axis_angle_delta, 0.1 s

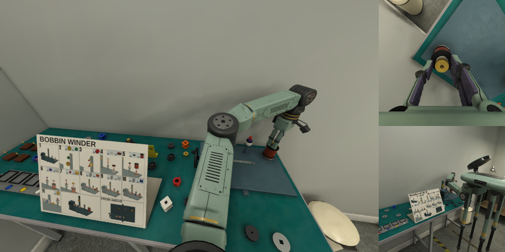R 765 -348 121, 0 1 -100, -65 76 1, 39. Base. Camera 243 12 555, 80 11 -58, 14 -99 0

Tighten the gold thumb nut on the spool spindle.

position: 0.0 0.0 0.0; rotation: 0.00 0.00 1.00 29.0
base: 0.0 0.0 0.0
